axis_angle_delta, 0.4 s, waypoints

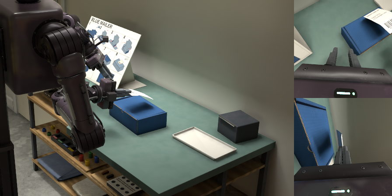R 439 40 146, 99 4 -16, 16 1 99, 0. L 456 227 143, 49 -34 -80, -56 -83 0, 30. Base. Camera -440 -1513 901, 49 78 -40, 85 -52 3

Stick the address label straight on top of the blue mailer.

right position: 0.6 -0.1 -1.6; rotation: 0.59 0.65 0.48 0.1; gripper: 0.0
left position: 4.8 -7.6 0.0; rotation: -0.14 -0.24 -0.96 5.8; gripper: 2.5
base: -0.1 0.0 0.0
